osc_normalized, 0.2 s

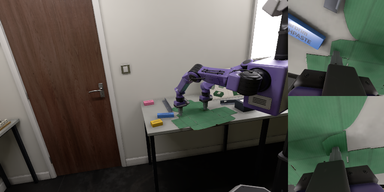R 564 -47 20, 0 0 -100, -21 -98 0, 0. L 616 193 25, 0 0 -100, -21 -98 0, 0. Base. Camera -370 1048 695, 83 -44 -35, -50 -86 -10

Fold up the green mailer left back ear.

[0.000, 0.000, 0.000, 0.000, 0.000, 0.000, 1.00, 0.022, 0.120, -0.041, 0.000, 0.000, 0.000, 1.00, 0.000, 0.000, 0.000]
